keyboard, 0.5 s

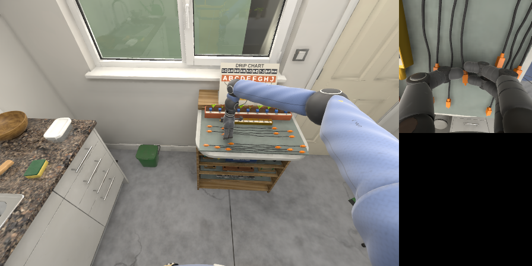R 176 846 774, -1 100 1, 3 1 -100, 3, tips 0 -16 158, 15 6 160, -15 15 160. Base. Camera 1712, 0 73 68, 100 0 0

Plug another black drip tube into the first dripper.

> r17 x3 thumb 0 1 0 index 0 -1 -1 middle 0 -1 0
